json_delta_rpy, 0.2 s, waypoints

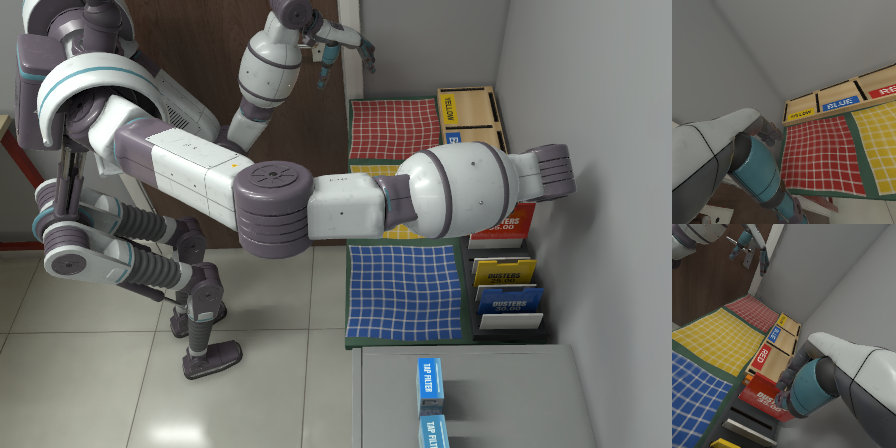R 751 -603 213, 2 0 -100, 46 89 1, 0, tips 21 46 153, 30 65 155, 6 67 154. L 654 -28 202, 0 0 -100, -100 0 0, 119, tips 21 14 152, 30 -130 154, 6 -130 154. Base. Camera 192 -1179 1125, 20 59 -78, 91 -41 -8

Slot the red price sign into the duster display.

{"right": {"position": {"x": 0.0, "y": 11.4, "z": 8.0}, "rotation": {"roll": 0.7, "pitch": -0.8, "yaw": -5.0}, "thumb": {"thumb_x": 2.0, "thumb_y": 18.6, "thumb_z": -6.9}, "index": {"index_x": -0.5, "index_y": -13.1, "index_z": -5.2}, "middle": {"middle_x": 0.3, "middle_y": -6.2, "middle_z": -2.9}}, "left": {"position": {"x": 0.2, "y": -0.1, "z": -0.2}}}
